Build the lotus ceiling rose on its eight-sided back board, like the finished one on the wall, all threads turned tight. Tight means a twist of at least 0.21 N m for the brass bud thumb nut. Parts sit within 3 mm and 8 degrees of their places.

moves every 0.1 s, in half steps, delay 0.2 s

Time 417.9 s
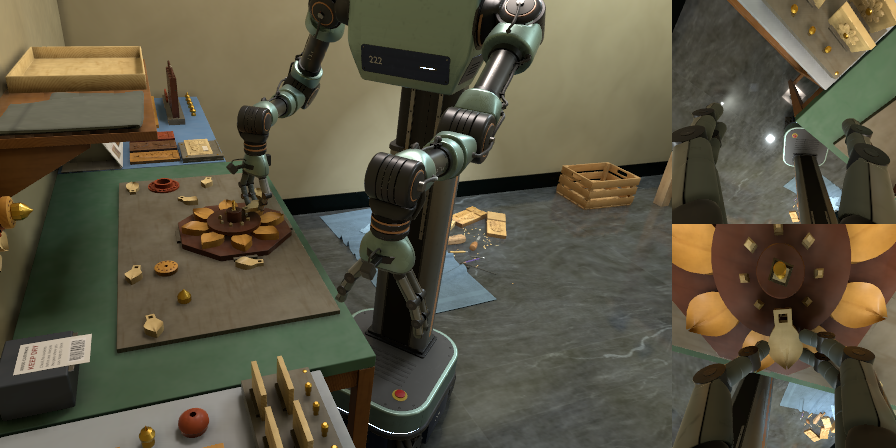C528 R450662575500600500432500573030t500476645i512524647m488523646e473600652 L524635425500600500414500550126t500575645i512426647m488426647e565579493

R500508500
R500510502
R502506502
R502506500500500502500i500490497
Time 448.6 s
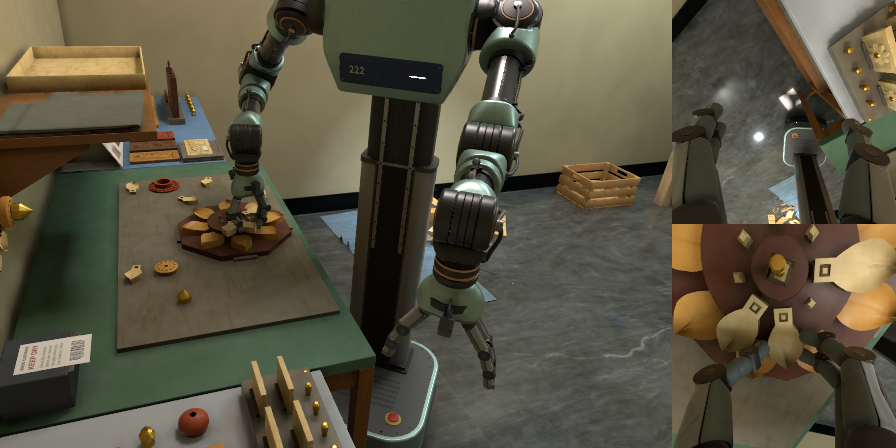C528 R449666551500600500573500568030t500477645i512524646m488522646e446584627 L544635396500600500405500531126t500575645i512426647m488426647e569579471

R504498503498500500500t500498500i500503500m500503500
R501490504t500498500i500504500m500504500
R502480502
R500470500i500501500m500502500
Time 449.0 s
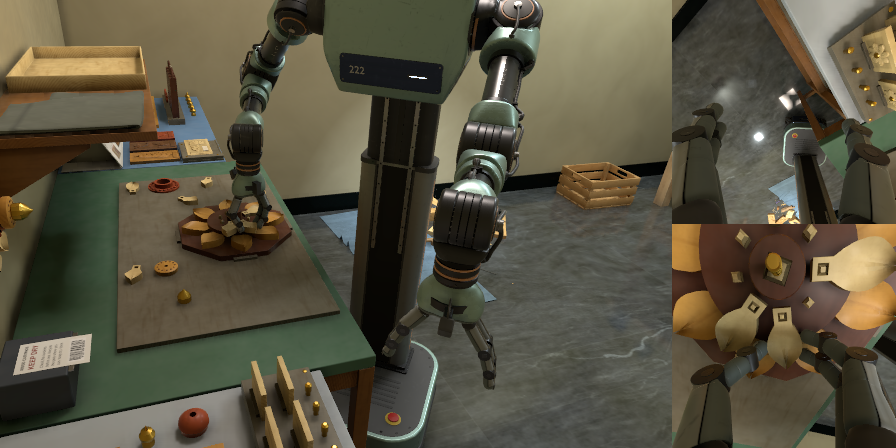C528 R449666551500600500573500568034t500474645i512526646m488524646e447584627 L544635396500600500405500531126t500575645i512426647m488426647e569579471

R496462497500502500500t500499500m500502500
R478468483500508500500t500499500
R455480463500518500500t500498500
R428494439500528500500
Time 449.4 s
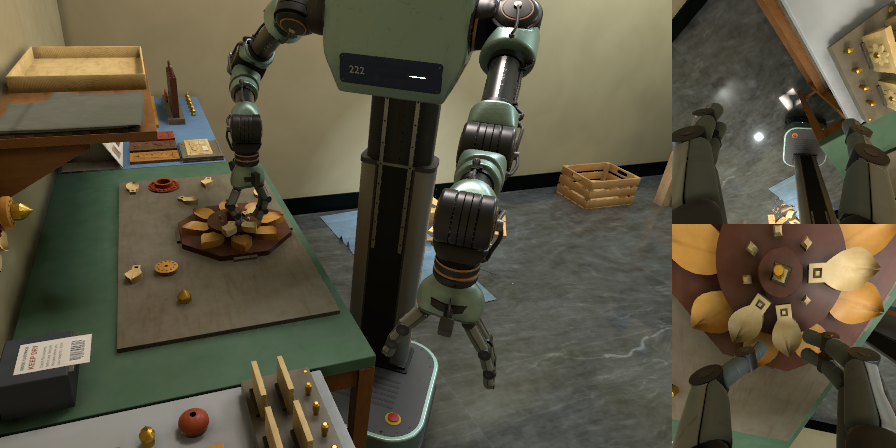C528 R448660550500600499574500568038t500472645i512528646m488526646e438579626 L544635396500600500405500531126t500575645i512426647m488426647e569579471

R410506423500536500500m500501500
R399514415500542500500
R399522417500542502500
R397526415500542502500
